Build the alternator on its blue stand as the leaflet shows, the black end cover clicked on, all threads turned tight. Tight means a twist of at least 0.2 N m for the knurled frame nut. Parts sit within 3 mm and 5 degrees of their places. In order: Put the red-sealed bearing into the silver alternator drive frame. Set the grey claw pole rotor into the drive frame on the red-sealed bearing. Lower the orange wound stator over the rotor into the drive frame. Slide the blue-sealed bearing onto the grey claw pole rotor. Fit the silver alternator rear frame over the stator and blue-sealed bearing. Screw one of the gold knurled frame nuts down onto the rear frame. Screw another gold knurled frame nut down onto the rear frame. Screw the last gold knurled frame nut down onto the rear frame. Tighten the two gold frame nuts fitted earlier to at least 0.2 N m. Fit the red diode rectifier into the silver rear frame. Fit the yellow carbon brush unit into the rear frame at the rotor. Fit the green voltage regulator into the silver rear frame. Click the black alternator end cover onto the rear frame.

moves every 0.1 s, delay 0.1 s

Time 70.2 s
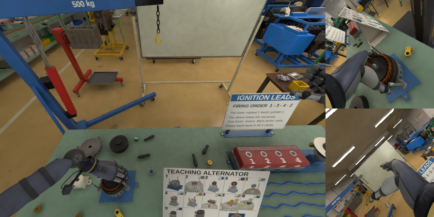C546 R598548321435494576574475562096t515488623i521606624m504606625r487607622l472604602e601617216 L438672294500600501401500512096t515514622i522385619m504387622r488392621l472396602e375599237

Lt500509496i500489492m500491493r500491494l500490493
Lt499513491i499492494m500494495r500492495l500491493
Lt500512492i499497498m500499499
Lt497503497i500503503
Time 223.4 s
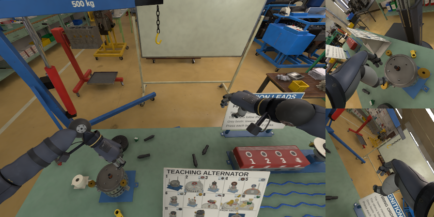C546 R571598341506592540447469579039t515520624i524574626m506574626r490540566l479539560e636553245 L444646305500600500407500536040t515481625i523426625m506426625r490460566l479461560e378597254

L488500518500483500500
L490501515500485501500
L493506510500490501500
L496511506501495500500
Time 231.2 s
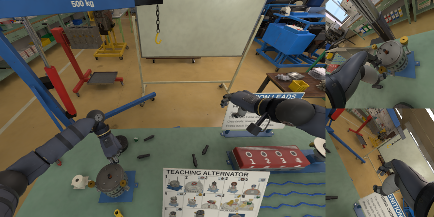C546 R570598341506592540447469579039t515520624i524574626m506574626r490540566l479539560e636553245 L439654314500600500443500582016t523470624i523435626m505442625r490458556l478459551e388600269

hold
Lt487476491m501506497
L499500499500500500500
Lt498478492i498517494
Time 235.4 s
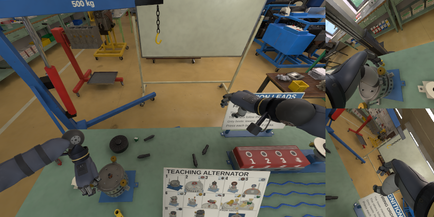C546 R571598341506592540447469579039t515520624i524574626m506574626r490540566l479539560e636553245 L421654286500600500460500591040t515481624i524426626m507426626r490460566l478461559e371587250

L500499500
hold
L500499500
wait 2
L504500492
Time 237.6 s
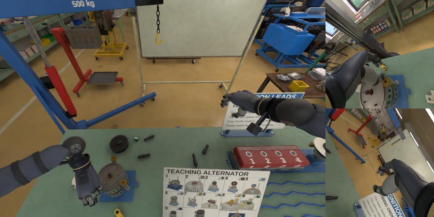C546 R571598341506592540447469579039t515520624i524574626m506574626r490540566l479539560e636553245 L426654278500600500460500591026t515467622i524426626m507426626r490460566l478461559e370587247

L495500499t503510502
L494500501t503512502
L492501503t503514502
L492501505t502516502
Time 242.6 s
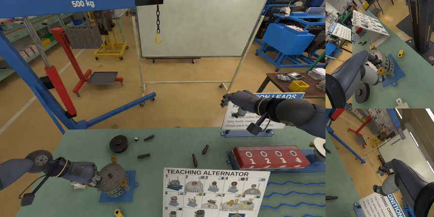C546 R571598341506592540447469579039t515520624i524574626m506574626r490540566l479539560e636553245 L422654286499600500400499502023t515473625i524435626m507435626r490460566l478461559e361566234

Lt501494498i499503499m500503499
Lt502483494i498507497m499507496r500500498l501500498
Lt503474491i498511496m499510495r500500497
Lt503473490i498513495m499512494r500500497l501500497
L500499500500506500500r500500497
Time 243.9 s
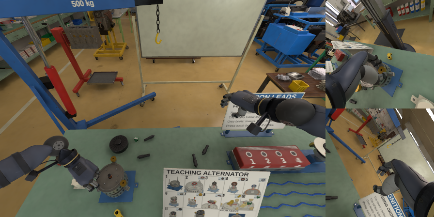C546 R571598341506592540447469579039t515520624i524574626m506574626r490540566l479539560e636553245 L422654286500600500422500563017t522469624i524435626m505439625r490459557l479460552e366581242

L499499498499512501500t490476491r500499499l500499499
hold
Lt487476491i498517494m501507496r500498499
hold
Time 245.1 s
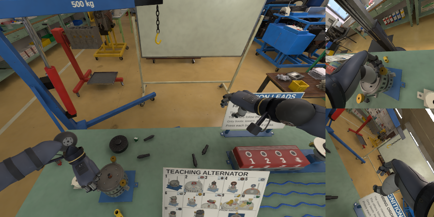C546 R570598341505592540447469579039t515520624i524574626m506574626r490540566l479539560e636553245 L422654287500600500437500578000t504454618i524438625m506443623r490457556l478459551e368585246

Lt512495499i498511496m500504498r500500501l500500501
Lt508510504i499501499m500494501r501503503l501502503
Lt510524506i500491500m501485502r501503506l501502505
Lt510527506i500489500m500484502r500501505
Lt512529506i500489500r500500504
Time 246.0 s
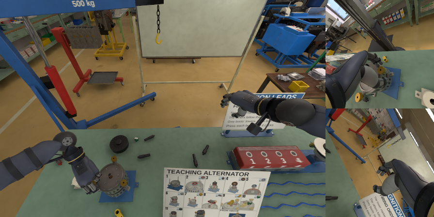C546 R571598341506592540447469579039t515520624i524574626m506574626r490540566l479539560e637553245 L422654287500600500437500577044t518485625i524426625m506426625r490460564l478461557e369585246

L500489498500501500500t498497500r500500502
L499483499
L499479500
L500483500
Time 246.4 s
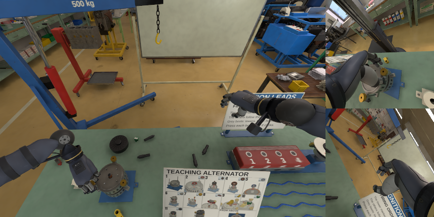C546 R571598341506592540447469579039t515520624i524574626m506574626r490540566l479539560e636553245 L422649286500600500437500578040t515481625i524426625m506426625r490460566l478461559e367583245

hold
hold
L500500500
hold
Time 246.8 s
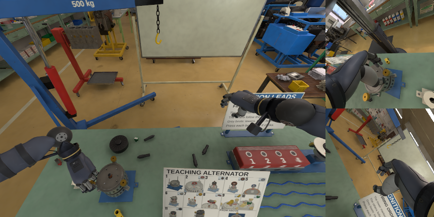C546 R571598341506592540447469579039t515520624i524574626m506574626r490540566l479539560e636553245 L422646286500600500437500578040t515481625i524426625m506426625r490460566l478461559e366581245

hold
hold
L499500500
hold
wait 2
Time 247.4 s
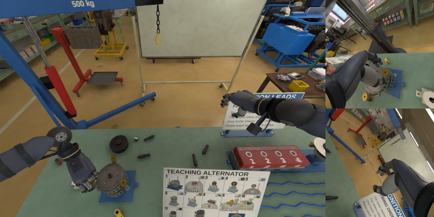C546 R571598341506592540447469579039t515520624i524574626m506574626r490540566l479539560e636553245 L421646286500600500437500578040t515481625i524426625m506426625r490460566l478461559e367581245

Lt500501500i499498501m500502499
Lt500509501i498489502m499514491
Lt500521501i496478501m499527473
Lt500527499i493475498m500526462
Lt500522497i494481496m501513465
Li495491497m501502479
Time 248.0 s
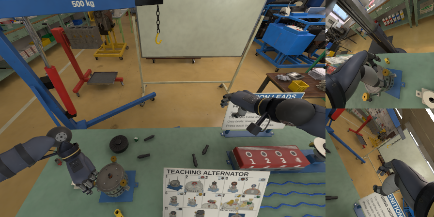C546 R571598341506592540447469579039t515520624i524574626m506574626r490540566l479539560e636553245 L421646286500600500437500578057t515501626i520404627m505453598r490460566l478461559e367581245

Lm500501490
Li499499500m500501495
Lm500501497
L500500503501498500500t500494502i500511502
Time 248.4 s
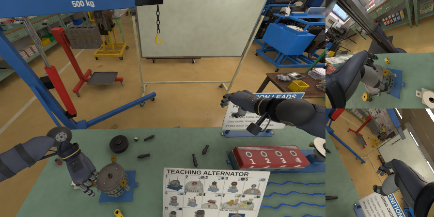C546 R571598341506592540447469579039t515520624i524574626m506574626r490540566l479539560e636553245 L421646286500600500437500578072t515512623i515394624m506456576r490460566l478461559e367581245

L499500510503494500500t500489501i500512501
L498500518504490500500t500489501i500511500
L497500524506486499500t500489500i500506499
L496500528507484499500t500489500i500509500
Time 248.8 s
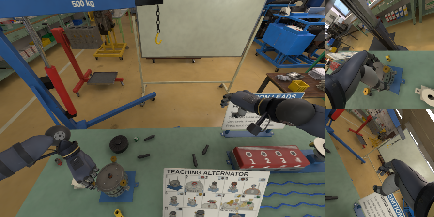C546 R571598341506592540447469579039t515520624i524574626m506574626r490540566l479539560e636553245 L421646290500600503431498573054t515502625i515409626m506457575r490460566l478461559e366581245

L496500529507483499500t500488500i500511500
L497500530508482499500t500497500i500499500
L497500530508482498500t500492500i500506500m500500498r500500499
L496499530508482498500t500497500i500503500m500500499r499500500
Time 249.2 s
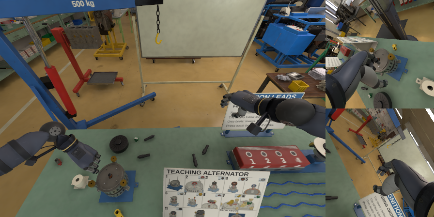C546 R571598341506592540447469579039t515520624i524574626m506574626r490540566l479539560e636553245 L420646303499599513415492553038t515490625i515417626m506457575r490460566l478461559e366581245

L496499529508483499500i500502500
L496500529508483499500t500496499i500504499
L497501529508482499500t501486498i501514498m500500498r500500498l501500498
L496500529508482499500t500499500i500502500m500500501r501500500l501500500
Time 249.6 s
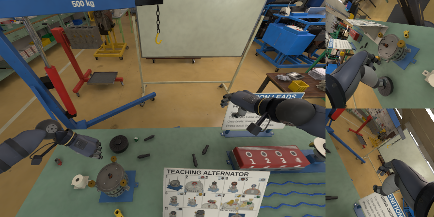C546 R571598341506592540447469579039t515520624i524574626m506574626r490540566l479539560e636553245 L418646316497597524405490529033t515486624i515420626m506457574r490460566l478461559e367581245

L495500527507482498500t500504500i500496500
L493500524506482497500
L491500521506482496500t500503500i500497500
L489500518506482496500
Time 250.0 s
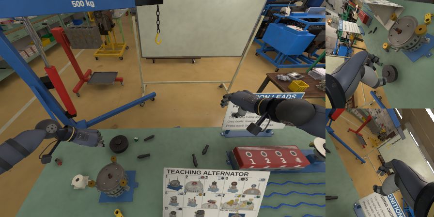C546 R571598341506592540447469579039t515520624i524574626m506574626r490540566l479539560e636553245 L416646328492595531400491501030t515485624i515422625m506457574r491460566l479461559e367583245

L488500515505482495500
L487500514505483495500
L487500513505483494500
L487500514504482494500e498497495
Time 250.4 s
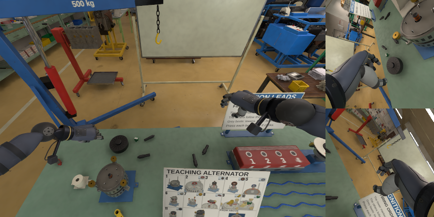C546 R571598341506592540447469579039t515520624i524574626m506574626r490540566l479539560e636553245 L411646335490593536403499475032t515486624i515421625m506457574r491460566l479461559e367583242

L487500514504482495500e498496497
L487500514504482495500
L486500513505482495500
L486500513505482494500
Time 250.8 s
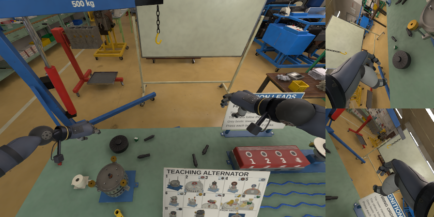C546 R571598341506592540447469579039t515520624i524574626m506574626r490540566l479539560e636553245 L405646341488592538414509450032t515486624i515421625m506457574r491460566l479461559e366582241

L485500511504482494500
L485500509503482494500
L483500506503482495500
L482499504502482495500
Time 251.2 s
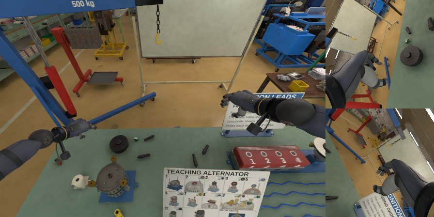C546 R571598341506592540447469579039t515520624i524574626m506574626r490540566l479539560e636553245 L399646346485591539431519430032t515486624i515421625m506457574r491460566l479461559e367583239

L481499503502482494500
L481500502502482494500
L480501502502481494500
L480500502502481494500
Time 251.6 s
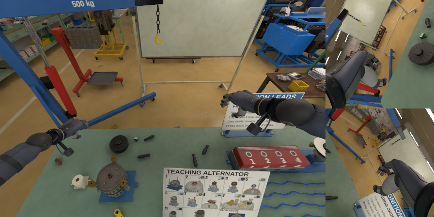C546 R571598341506592540447469579039t515520624i524574626m506574626r490540566l479539560e636553245 L391646348483591538453527416032t515486624i515421625m506457574r491460566l479461559e369589235

L480500502502482494500
L480500501502482494500
L480501500501481494500
L479504499500481494500
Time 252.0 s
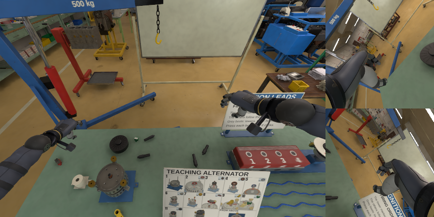C546 R571598341506592540447469579039t515520624i524574626m506574626r490540566l479539560e636553245 L382646349482592536480532408032t515486624i515421625m506457574r491460566l479461559e375600231

L478507497500482494500
L477511494499482494500
L476516491497482494500
L475519488496482494500
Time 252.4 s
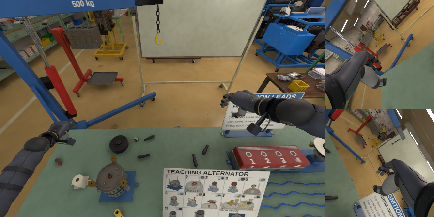C546 R571598341506592540447469579039t515520624i524574626m506574626r490540566l479539560e636553245 L373649347482594530509532406032t515486624i515421625m506457574r491460566l479461559e383609229

L474521486495483494500
L473523485495483494500
L473523486495483494500
L473523486495482494500
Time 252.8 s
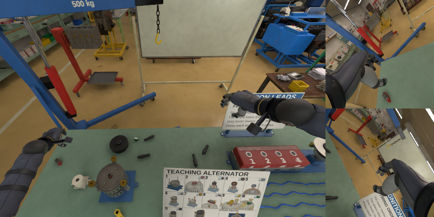C546 R571598341506592540447469579039t515520624i524574626m506574626r490540566l479539560e636553245 L362658341484597520535524410032t515486624i515421625m506457574r491460566l479461559e389614230

L473522485495482494500
L473523485495483494500
L473523485495483494500
L474522485495483494500
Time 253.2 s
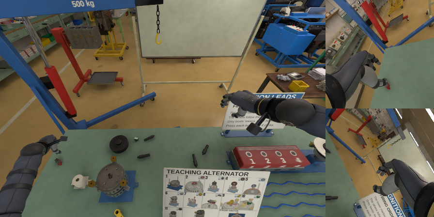C546 R571598341506592540447469579039t515520624i524574626m506574626r490540566l479539560e636553245 L350668334490599509559513421032t515486624i515421625m506457574r491460566l479461559e392617234

L476521486495484494500
L479519489496487495500
L486519493498491497500
L493516496499495499500
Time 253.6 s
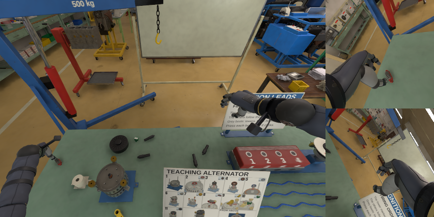C546 R571598341506592540447469579039t515520624i524574626m506574626r490540566l479539560e636553245 L340677329498600501576502436032t515486624i515421625m506457574r491460566l479461559e394617240

L497509498499498500500
hold
hold
L501511499500501500500
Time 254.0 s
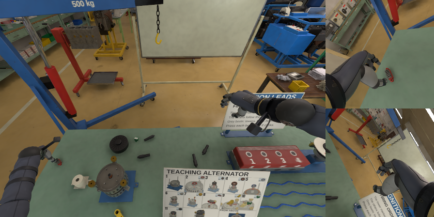C546 R571598341506592540447469579039t515520624i524574626m506574626r490540566l479539560e636553245 L338681327499600500579500439032t515486624i515421625m506457574r491460566l479461559e394617242

L502521498500501499500
L502523498
L500516499
L500512500
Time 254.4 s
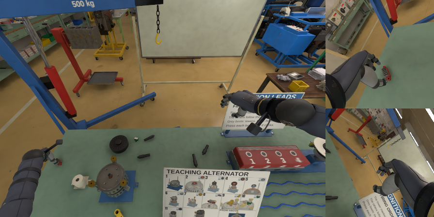C546 R571598341506592540447469579039t515520624i524574626m506574626r490540566l479539560e636553245 L339688327500600500579499439032t515486624i515421625m506457574r491460566l479461559e396618244

L500509500
hold
hold
L500500500
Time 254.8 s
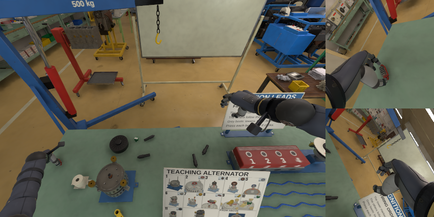C546 R571598341506592540447469579039t515520624i524574626m506574626r490540566l479539560e636553245 L339692327500600500579500438032t515486624i515421625m506457574r491460566l479461559e396618246

hold
Lt500495500i500504500
Lt500494500i500505500
Li500505500
Lt500496500i500505500
Lt500497500i500505500
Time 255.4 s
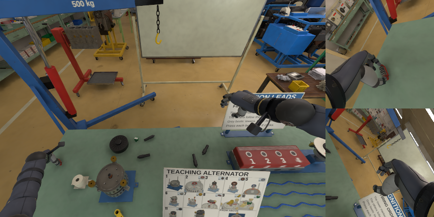C546 R571598341506592540447469579039t515520624i524574626m506574626r490540566l479539560e636553245 L339692327500600500579500439025t515481624i515425625m506457574r491460566l479461559e396618246

Lt500497500i500505500
Lt500497500i500505500
Lt500497500i500505500
Lt500496500i500505500
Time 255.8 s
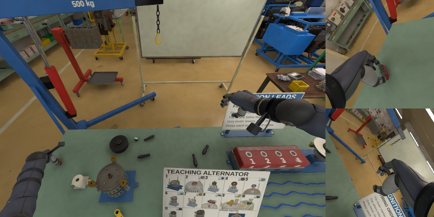C546 R571598341506592540447469579039t515520624i524574626m506574626r490540566l479539560e636553245 L339692327500600500579500439018t515477624i515431625m506457574r491460566l479461559e396618246

Lt500498500i500503499
Lt500492498i501509497m500500498r499500498l500500499
Lt501485496i502515495m500500497r500500497l500500497
L500498500t501483495i502516495m500500497r500500497
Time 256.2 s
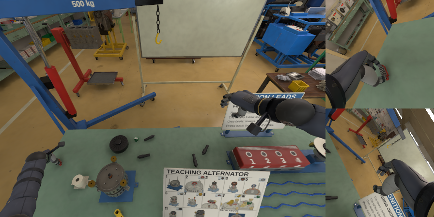C546 R571598341506592540447469579039t515520624i524574626m506574626r490540566l479539560e636553245 L339692327500600500579500439016t515476624i515434625m506457573r490460565l479461559e396618246

L500489500t501483496m500500497r500500497l501500497
L500478500m500500497r500500497
L500476500i502516496m500500497r500500497l501499498
L500479500m500500497r500500497l500500498
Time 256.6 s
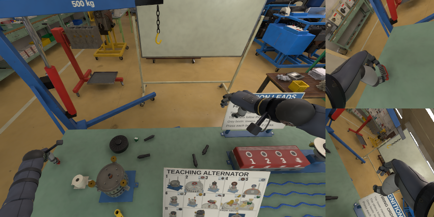C546 R571598341506592540447469579039t515520624i524574626m506574626r490540566l479539560e636553245 L339686327500600500579500439015t515475624i515434625m506456569r490460561l479460555e396618244

L500488500
Lm500500497r500499498l500500498
L500500500
Lm500500497r499499498
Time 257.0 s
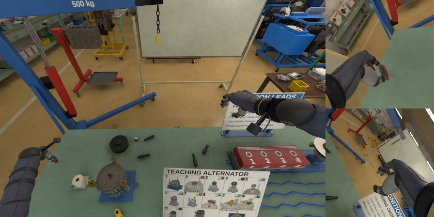C546 R571598341506592540447469579039t515520624i524574626m506574626r490540566l479539560e636553245 L339682327500600500579500439015t515475624i515434625m506456566r491460558l479460553e395618242

L501499499500501500500
L506497498501504502500m500499498r499499499l500499499
L512495497503508505500
L519493495504512507500
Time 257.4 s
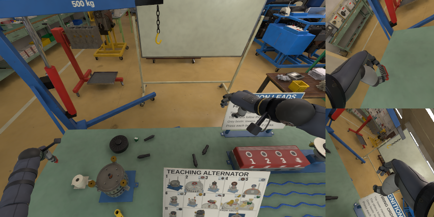C546 R571598341506592540447469579039t515520624i524574626m506574626r490540566l479539560e636553245 L340681326498600501576502435015t515475624i515434625m506456563r490459557l479459552e395618240

L522491493505515508500i503516495r500498499l500499499
L524490493505516508500
L525491493505517508500
L525491493506517508500
